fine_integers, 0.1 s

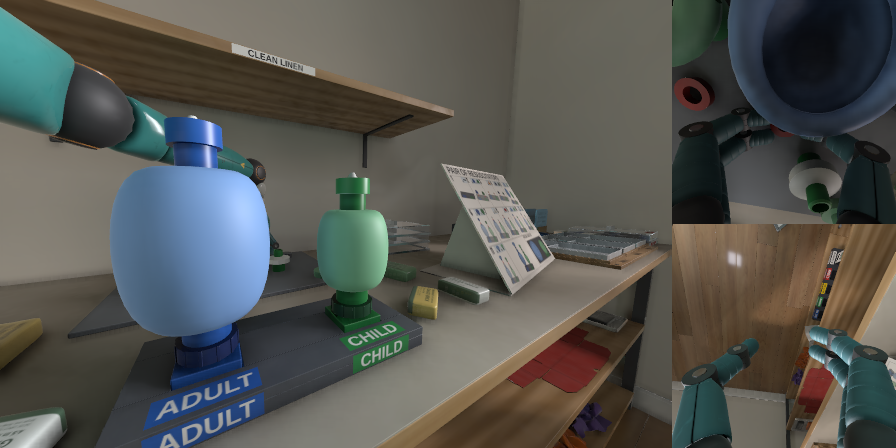R 431 -337 127, 0 0 -100, 55 84 0, 56, tips 0 -37 146, 12 36 147, -12 36 147. L 669 375 13, 0 0 -100, 85 -52 0, 22, tips 0 22 129, 12 -17 131, -12 -17 131. Base. Camera 181 24 183, 96 26 -11, 26 -97 0
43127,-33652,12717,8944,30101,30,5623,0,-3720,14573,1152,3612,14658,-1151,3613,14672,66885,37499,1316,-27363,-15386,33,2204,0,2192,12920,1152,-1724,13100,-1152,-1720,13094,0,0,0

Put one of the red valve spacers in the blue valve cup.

43130,-33649,12723,8943,30100,29,5645,0,-3718,14578,1151,3642,14692,-1152,3619,14699,66876,37500,1257,-27358,-15382,41,706,0,1687,12734,1152,-1229,12922,-1151,-1227,12918,3,-13,1
